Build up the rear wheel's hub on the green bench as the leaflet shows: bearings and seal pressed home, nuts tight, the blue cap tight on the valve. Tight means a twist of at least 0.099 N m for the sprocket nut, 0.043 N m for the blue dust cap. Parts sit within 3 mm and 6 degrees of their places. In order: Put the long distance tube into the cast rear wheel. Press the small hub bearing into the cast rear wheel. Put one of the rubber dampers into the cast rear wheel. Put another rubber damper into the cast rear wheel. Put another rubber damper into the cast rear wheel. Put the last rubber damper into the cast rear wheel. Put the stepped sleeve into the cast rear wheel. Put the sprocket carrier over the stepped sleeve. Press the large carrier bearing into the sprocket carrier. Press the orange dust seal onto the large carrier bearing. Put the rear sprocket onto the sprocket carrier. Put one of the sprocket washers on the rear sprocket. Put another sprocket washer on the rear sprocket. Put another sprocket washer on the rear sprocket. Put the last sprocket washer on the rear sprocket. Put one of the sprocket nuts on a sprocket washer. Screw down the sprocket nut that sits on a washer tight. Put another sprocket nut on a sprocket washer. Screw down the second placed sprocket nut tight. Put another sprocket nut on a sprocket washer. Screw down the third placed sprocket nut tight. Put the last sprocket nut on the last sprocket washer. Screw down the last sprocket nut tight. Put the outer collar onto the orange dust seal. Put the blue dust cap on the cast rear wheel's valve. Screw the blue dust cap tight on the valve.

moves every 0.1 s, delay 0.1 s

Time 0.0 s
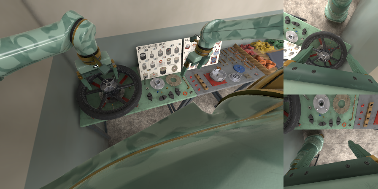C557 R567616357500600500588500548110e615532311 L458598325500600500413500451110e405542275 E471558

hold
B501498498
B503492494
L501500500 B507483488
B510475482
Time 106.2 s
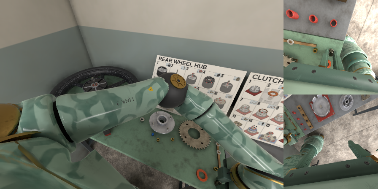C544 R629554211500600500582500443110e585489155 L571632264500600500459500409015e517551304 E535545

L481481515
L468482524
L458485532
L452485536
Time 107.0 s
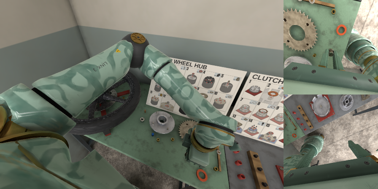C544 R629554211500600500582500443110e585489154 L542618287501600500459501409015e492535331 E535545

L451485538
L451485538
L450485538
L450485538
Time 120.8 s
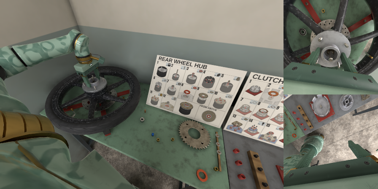C544 R629554211500600500582500443110e585489154 L433598373500600500463500407067e388545316 E535545

L500494500
L500487500
L501476502
L503468506500498500487
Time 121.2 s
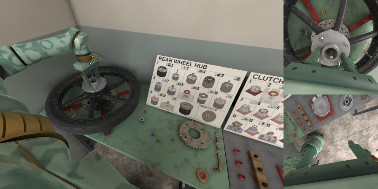C544 R629554211500600500582500443110e585489154 L433596373500600500463500407067e388544316 E535545

L508471516500487500500
L515480528500474500500
L521494539500466500500e534477529
L523507546501463500500e540480532
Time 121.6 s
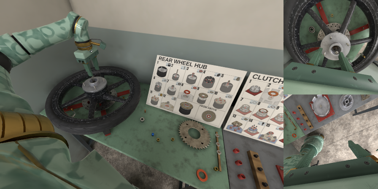C544 R629554211500600500582500443110e585489155 L437584380500600500483500401054e394539322 E535545

L521519543501461501500
L518531536501460500500
L513543526502461500500
L508551518502461500500
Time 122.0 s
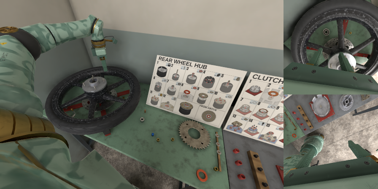C544 R629554211500600500582500443110e585489154 L446592398500600498540499408054e412535335 E535545

L504550511502464500500
L502546506502468500500
L501538503502474500500
L500531501501480500500
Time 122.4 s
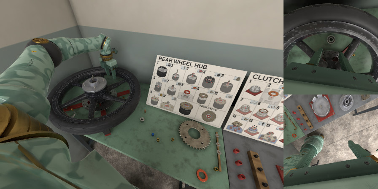C544 R629554211500600500582500443110e585489154 L450613404500600499582500443054e420544339 E535545

L499521501501489500500
L499512500
L500505500
hold
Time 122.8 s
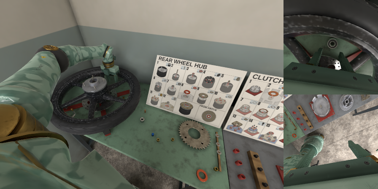C544 R629554211500600500582500443110e585489154 L450623404500600500591500459054e423549340 E535545

hold
hold
hold
L502505502
L504511505
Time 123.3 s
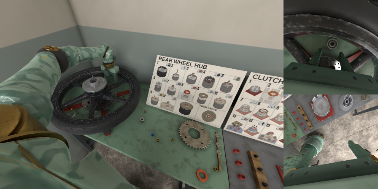C544 R629554211500600500582500443110e585489154 L450624405500600500591500459054e423549340 E535545

L505516508
L504519509
L503517505
L501512501501500500493
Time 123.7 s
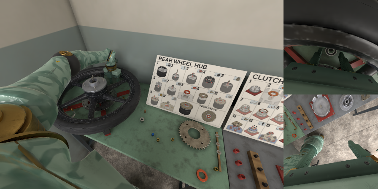C544 R629554211500600500582500443110e585489154 L452632408500600499591500459054e430554342 E535545

L500506500
hold
hold
L500499500500500500484
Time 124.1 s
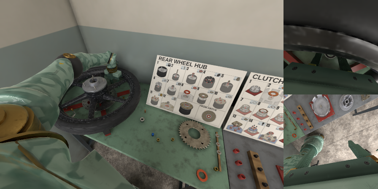C544 R629554211500600500582500443110e585489154 L452634408500600500591500459047e432556342 E535545

L499499500
hold
hold
L500498500
L500492500
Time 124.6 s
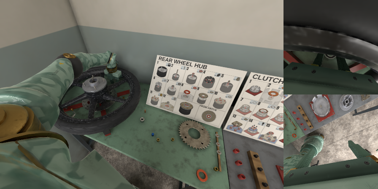C544 R629554211500600500582500443110e585489154 L452634408500600500591500459039e432556342 E535545

L500484499
L500470499
L499455498
L498444495
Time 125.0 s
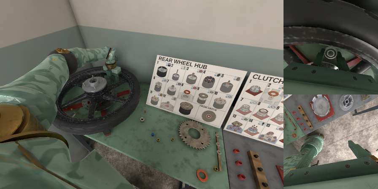C544 R629554211500600500582500443110e585489154 L452624408500600501591500459039e429552342 E535545

L496440491
L492440484
L487443476
L482450467
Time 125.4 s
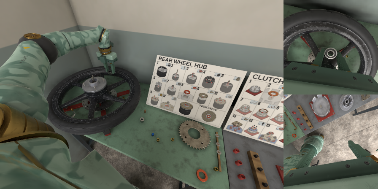C544 R629554211500600500582500443110e585489154 L449598403500600502591501459039e418539338 E535545

L478458459498500500500
L476472454
L475487453
L479499459498500500500
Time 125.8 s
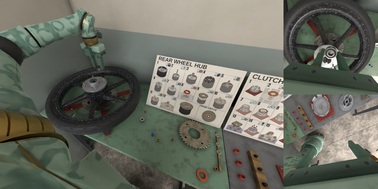C544 R629554211500600500582500443110e585489155 L439583385500600502591501459039e400536327 E535545

L484507469
L490510481
L495509490
L498504496
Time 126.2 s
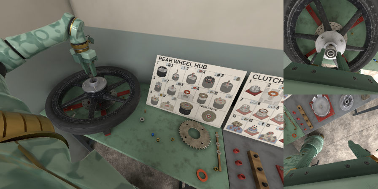C544 R629554211500600500582500443110e585489154 L433586373500600500591500459039e389543317 E535545

hold
hold
hold
L500500500
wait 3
L500503499502500499500
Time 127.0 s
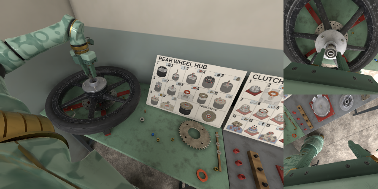C544 R629554211500600500582500443110e585489154 L433586373500600500591500459039e389543316 E535545

L500507500503500498500
L500511500505500498500
L500512500506500498500
L500510500504500498500
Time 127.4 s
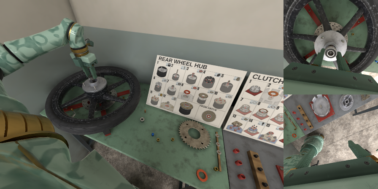C544 R629554211500600500582500443110e585489154 L433590373502600505591500459039e387545314 E535545

L501507500503500498500
L500505500
L500503500
L500501499
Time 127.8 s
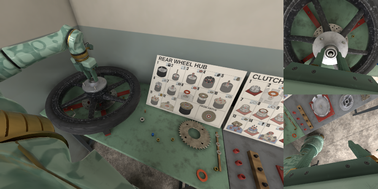C544 R629554211500600500582500443110e585489154 L433593373504599510591500459039e385547312 E535545

L499501499
L499501498
hold
L499500499497500501500
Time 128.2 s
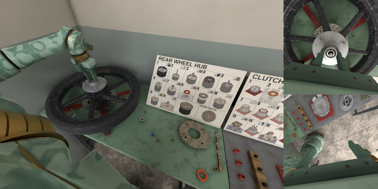C544 R629554211500600500582500443110e585489154 L433594373504599510591500459039e385547311 E535545

L500500499495500502500
L500500500494500503500
L500500501494500503500
L500500501
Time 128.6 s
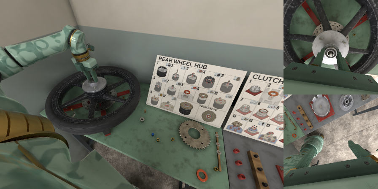C544 R629554211500600500582500443110e585489154 L433594373502600503591500459039e387545314 E535545

hold
hold
L500500500500500500510
L500500500500500500507
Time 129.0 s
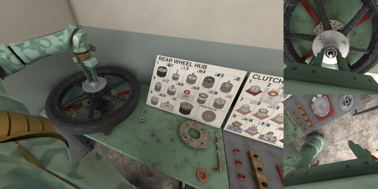C544 R629554211500600500582500443110e585489154 L433594373500600500591500459039e388544316 E535545

hold
hold
L500499500
L500498499
L500497499500500500467
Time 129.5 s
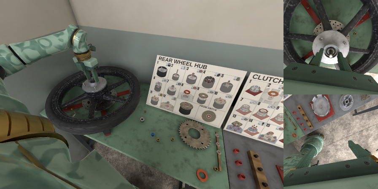C544 R629554211500600500582500443110e585489154 L433594373500600500591500459046e388544316 E535545

hold
hold
hold
L500502500
L500505500
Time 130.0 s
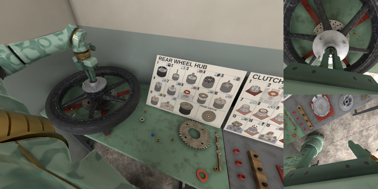C544 R629554211500600500582500443110e585489154 L433594373500600500591500459013e388544316 E535545

L500508500
L500508499
L500508499
L499510499
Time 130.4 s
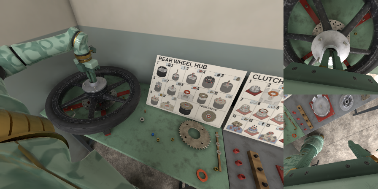C544 R629554211500600500582500443110e585489154 L433597373500600500591500459013e388544316 E535545

L499512499
hold
hold
L499505500
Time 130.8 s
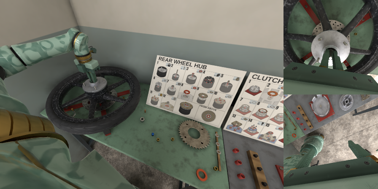C544 R629554212500600500582500443110e585490155 L433597373500600501591500459013e388545316 E535545

L499496500500500500500
L500480500
L503466497501500499540
L513467489501500500540
